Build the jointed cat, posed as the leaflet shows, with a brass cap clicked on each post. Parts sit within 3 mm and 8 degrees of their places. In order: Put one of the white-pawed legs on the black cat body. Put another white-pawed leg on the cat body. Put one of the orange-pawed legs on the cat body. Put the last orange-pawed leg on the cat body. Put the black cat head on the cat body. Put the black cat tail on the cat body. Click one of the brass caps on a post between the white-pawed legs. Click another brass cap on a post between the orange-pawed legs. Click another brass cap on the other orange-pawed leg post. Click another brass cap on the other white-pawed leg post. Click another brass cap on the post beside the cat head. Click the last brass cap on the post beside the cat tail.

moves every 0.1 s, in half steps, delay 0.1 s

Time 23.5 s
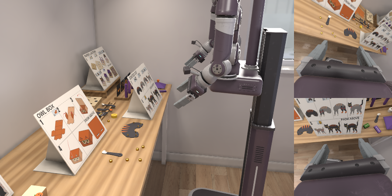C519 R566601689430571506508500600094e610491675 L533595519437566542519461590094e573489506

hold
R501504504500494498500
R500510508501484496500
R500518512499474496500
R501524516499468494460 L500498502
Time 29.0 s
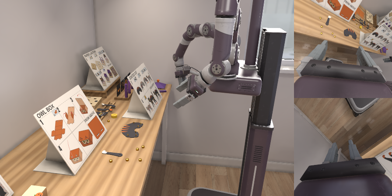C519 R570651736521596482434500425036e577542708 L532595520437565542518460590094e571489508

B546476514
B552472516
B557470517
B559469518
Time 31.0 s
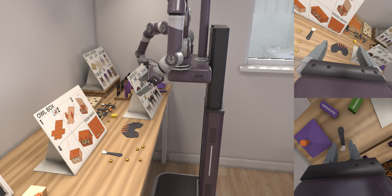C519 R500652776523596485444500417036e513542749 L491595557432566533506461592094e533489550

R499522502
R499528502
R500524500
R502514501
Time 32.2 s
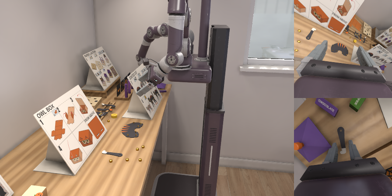C519 R502660776523596484444499417036e513550750 L491595557432566533506461592094e533489550

R508524496
R503520497
R502514501
R500510500502500501490
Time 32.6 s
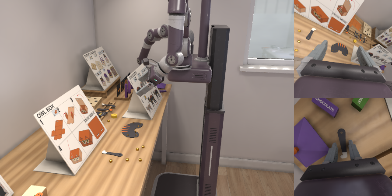C519 R503666775523596484444499417036e514555750 L491595557432566533506461592094e533489550

R501506498
R501504498
R502502501
R502502501
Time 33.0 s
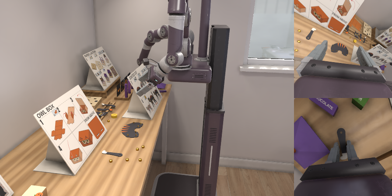C519 R503668775522596485444500417026e514556750 L491595557432566533506461592094e533489550

R500502500
R500502500
hold
R503500499
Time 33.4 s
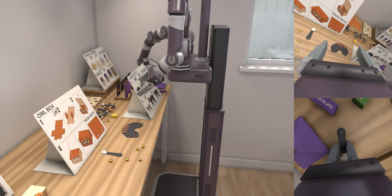C519 R503669775522596485444500417026e514557750 L491595557432566533506461592094e533489550

R501500498500500500474
hold
hold
hold
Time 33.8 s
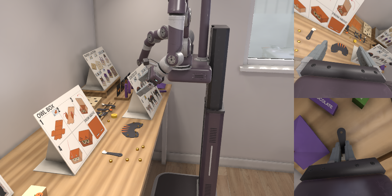C519 R503669775522596485444500417017e514557750 L491595557432566533506461592094e533489550

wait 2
R503478499
R507454498
R520432497
R539420493
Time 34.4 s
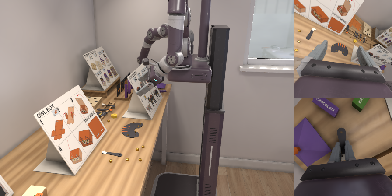C519 R504663775522596485445500417017e514552750 L491595557432566533506461592094e533489550

R553414489
R560412487
R562416488
R557420489
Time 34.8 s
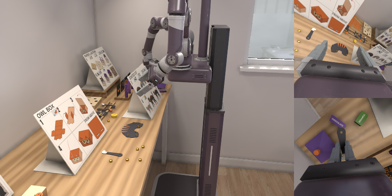C519 R514645773521597486445500417017e519533750 L491595557432566533506461592094e533489550

R546438491
R532456494
R518476496
hold
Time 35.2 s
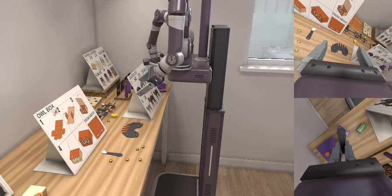C519 R522634772522596485445500417017e526519748 L491595557432566533506461592094e533489550

hold
hold
hold
B500501500
B497507500
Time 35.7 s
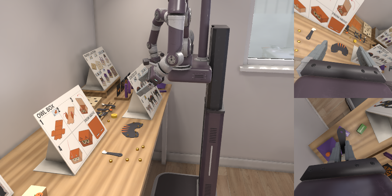C519 R523634772522596485444500417017e526518748 L491595557432566533506461592094e533489550

B490519500
B484532500
B479543500
B475550500
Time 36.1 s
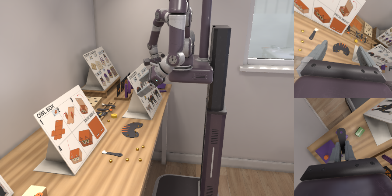C519 R525635765523596484444499417017e529518740 L493594551432566532506461592094e535489542

B473554501
B474552501
B477546500
B482537500
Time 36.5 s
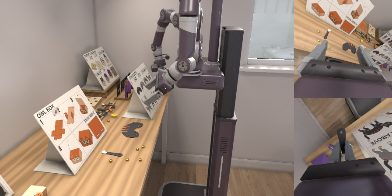C519 R532633740522596485445500417017e535518717 L500595525432566533506460592094e542489519

B488524500
B495511500
hold
hold
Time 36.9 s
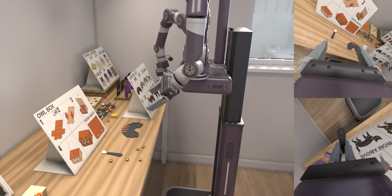C519 R535633728522596485445500417017e539519705 L504595513432565533506460592094e545489507

hold
hold
hold
hold
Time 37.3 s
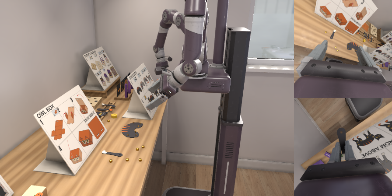C519 R535634729523596485445500417017e538518705 L503595515432566533506461592094e545489507

hold
hold
R496492482500510500500
R493484459498522499500
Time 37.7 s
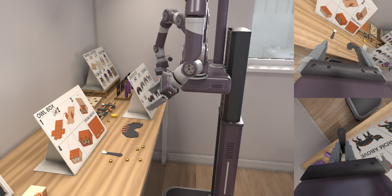C519 R535634729522596485445500417017e538518705 L503595514432566533506461592094e545489507

R489474443498528499500
R486470433498532499500
R483466428500536500500
R481464423498540499500
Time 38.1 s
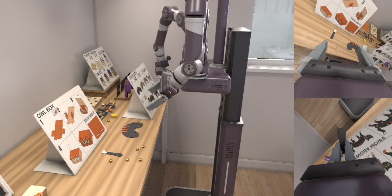C519 R532629719520596481430500428017e538512700 L503595514432566533506461592094e545489507

R481464423497540501500
R483466422497540501500
R483468424497538501500
R483470424497538501500
